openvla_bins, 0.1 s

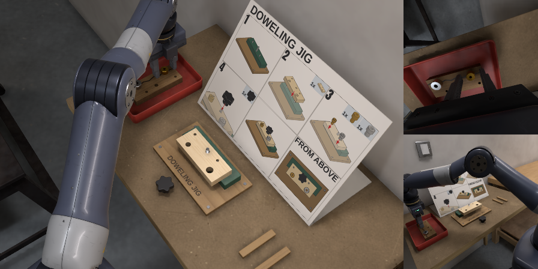R -96 -171 1364, 0 57 82, 82 -47 33, 42. Base. Camera 1055, 0 -58 -82

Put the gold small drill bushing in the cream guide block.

128 128 128 128 128 128 93 128 128 128
